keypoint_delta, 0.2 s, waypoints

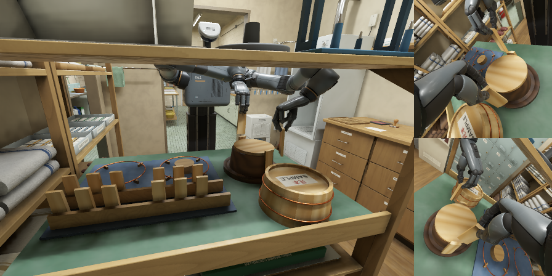R 171 155 880, -1 100 -4, 6 -4 -100, 6, tips 17 35 123, 24 57 124, 6 56 124, -13 42 57. L 311 197 733, -5 100 0, 99 5 -16, 6, tips 17 -36 123, 24 -58 125, 6 -58 124, -14 -42 56. Base. Camera 1227, 0 32 95, 100 -1 0

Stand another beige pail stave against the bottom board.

R536524538500500496499501508t501514495i499493498m500494497r500499500 L499528499494500501508501508t502484494i499508497m500507497r500500500 B500500500
